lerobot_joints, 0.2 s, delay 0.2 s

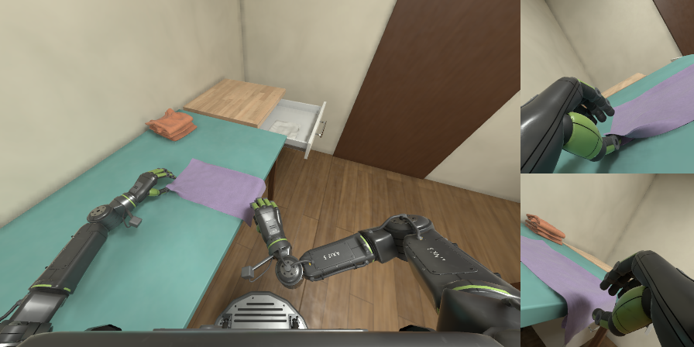R joints 51 28 -112 117 -48 -82 110, 402 20 830, 68 33 -66, 65 14 74, 28, tips 15 25 124, 21 68 126, 4 68 126, -13 68 122, -28 69 109. L joints 1 45 -4 82 137 -31 -88, 534 357 827, 62 -41 -67, -64 23 -73, 26, tips 15 -27 124, 21 -68 126, 4 -68 125, -12 -67 121, -28 -70 109. Torso joints 396. Base. Head 0 48. Camera 100 2 1363, 67 0 -74, 0 -100 0
{"right_j1.pos": 50.7, "right_j2.pos": 27.5, "right_j3.pos": -111.8, "right_j4.pos": 117.2, "right_j5.pos": -48.4, "right_j6.pos": -82.3, "right_j7.pos": 110.1, "right_grip.pos": 29, "right_thumb_x.pos": 14.9, "right_thumb_y.pos": 25.3, "right_thumb_z.pos": 124.4, "right_index_x.pos": 20.9, "right_index_y.pos": 68.0, "right_index_z.pos": 125.5, "right_middle_x.pos": 3.7, "right_middle_y.pos": 67.7, "right_middle_z.pos": 125.5, "right_ring_x.pos": -12.5, "right_ring_y.pos": 67.9, "right_ring_z.pos": 121.5, "right_little_x.pos": -27.6, "right_little_y.pos": 69.4, "right_little_z.pos": 108.9, "left_j1.pos": 1.2, "left_j2.pos": 45.1, "left_j3.pos": -3.7, "left_j4.pos": 82.0, "left_j5.pos": 137.1, "left_j6.pos": -30.7, "left_j7.pos": -88.4, "left_grip.pos": 27, "left_thumb_x.pos": 15.3, "left_thumb_y.pos": -27.3, "left_thumb_z.pos": 124.4, "left_index_x.pos": 21.0, "left_index_y.pos": -68.5, "left_index_z.pos": 125.6, "left_middle_x.pos": 4.0, "left_middle_y.pos": -67.6, "left_middle_z.pos": 125.2, "left_ring_x.pos": -12.1, "left_ring_y.pos": -67.4, "left_ring_z.pos": 121.2, "left_little_x.pos": -27.8, "left_little_y.pos": -70.0, "left_little_z.pos": 108.9, "t1.pos": 396.1, "forward.pos": 0.0, "left.pos": 0.0, "turn_left.pos": 0.0, "pan.pos": 0.1, "tilt.pos": 47.9}

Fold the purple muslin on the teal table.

{"right_j1.pos": 50.7, "right_j2.pos": 27.5, "right_j3.pos": -111.8, "right_j4.pos": 117.2, "right_j5.pos": -48.4, "right_j6.pos": -82.3, "right_j7.pos": 110.1, "right_grip.pos": 28, "right_thumb_x.pos": 15.0, "right_thumb_y.pos": 26.1, "right_thumb_z.pos": 124.3, "right_index_x.pos": 21.3, "right_index_y.pos": 67.8, "right_index_z.pos": 125.9, "right_middle_x.pos": 3.7, "right_middle_y.pos": 67.3, "right_middle_z.pos": 124.8, "right_ring_x.pos": -12.3, "right_ring_y.pos": 68.5, "right_ring_z.pos": 121.5, "right_little_x.pos": -28.1, "right_little_y.pos": 69.0, "right_little_z.pos": 109.0, "left_j1.pos": 1.3, "left_j2.pos": 45.0, "left_j3.pos": -3.8, "left_j4.pos": 81.9, "left_j5.pos": 137.1, "left_j6.pos": -30.7, "left_j7.pos": -88.5, "left_grip.pos": 30, "left_thumb_x.pos": 14.3, "left_thumb_y.pos": -23.3, "left_thumb_z.pos": 124.9, "left_index_x.pos": 21.0, "left_index_y.pos": -68.3, "left_index_z.pos": 125.6, "left_middle_x.pos": 3.8, "left_middle_y.pos": -68.4, "left_middle_z.pos": 125.4, "left_ring_x.pos": -12.0, "left_ring_y.pos": -67.7, "left_ring_z.pos": 121.1, "left_little_x.pos": -27.7, "left_little_y.pos": -70.2, "left_little_z.pos": 108.8, "t1.pos": 396.0, "forward.pos": 0.1, "left.pos": 0.2, "turn_left.pos": 0.0, "pan.pos": 0.1, "tilt.pos": 47.9}
